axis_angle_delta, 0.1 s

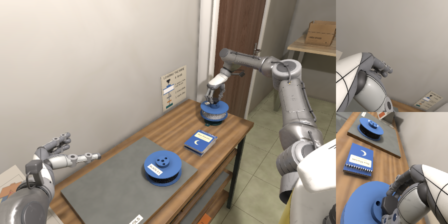R 465 -737 1004, 0 0 -100, 67 74 0, 38, tips 14 21 134, 26 75 135, 7 76 136, -11 44 71. L 645 35 1234, -13 -96 -26, -99 13 0, 104, tips 9 10 133, 25 -112 135, 7 -113 135, -11 -113 131. Base. Camera 245 308 1599, 38 -75 -54, -91 -42 -4

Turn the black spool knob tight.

right position: 0.0 0.0 0.0; rotation: 0.01 0.00 -1.00 8.3; gripper: 2.2; thumb: 0.2 2.4 -0.6; index: -0.1 -1.0 -0.3; middle: 0.0 -1.0 -0.4; ring: 0.0 0.0 -0.2
left position: 0.0 0.0 0.0; rotation: -0.98 0.05 -0.20 0.1
base: 0.0 0.0 0.0
